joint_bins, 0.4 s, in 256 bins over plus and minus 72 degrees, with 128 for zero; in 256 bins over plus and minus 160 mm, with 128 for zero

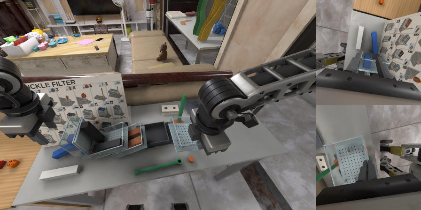R joints 104 39 -112 138 -92 80 -2, 274 -143 957, 2 -11 -99, -99 -16 0, 3. L joints 89 80 -90 132 -97 99 -31, 311 340 984, -3 20 -98, 99 13 0, 46. Torso joints 442. Base. Camera 119 -2 1314, 68 -2 -74, -3 -100 0

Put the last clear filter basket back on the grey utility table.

134 164 110 133 112 131 100 0 140 75 107 108 132 144 161 107 127 128 128 128
